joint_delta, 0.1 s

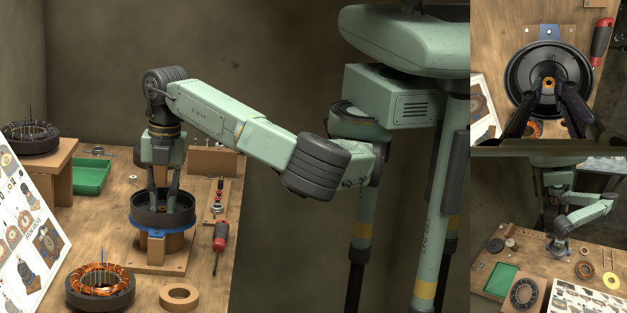R joints -55 105 74 118 69 97 46, 624 -50 108, 0 0 -100, -92 39 0, 20. Torso joints 599. Base. Camera 994 1333 768, -33 -87 -36, -94 33 6

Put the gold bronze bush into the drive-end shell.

R499496506504506495499480 B500500500
